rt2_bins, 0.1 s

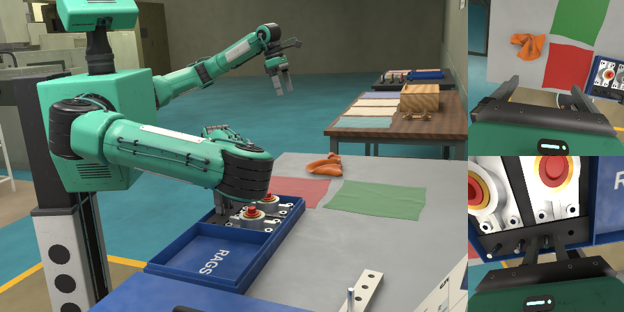R 353 3 54, -1 -1 -100, -37 -93 1, 30. L 562 404 330, 24 -9 -97, -33 -94 0, 110. Base. Camera 508 -1120 526, -9 96 -27, 99 8 -7

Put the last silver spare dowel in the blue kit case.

0 128 128 128 128 128 128 186 128 128 128 128 128 128 0 128 128 128
